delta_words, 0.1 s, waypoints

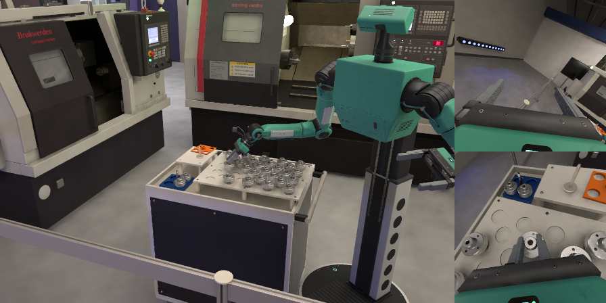R 10 855 1916, -67 74 -9, -14 0 99, 26. L 510 473 981, -99 7 -13, -15 -31 94, 110. Base. Camera 973, 0 39 92, 100 0 0

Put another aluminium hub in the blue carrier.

R left 8 up 37 near 2 tipleft 1 close 26 L right 1 tipaway 0 B500500500
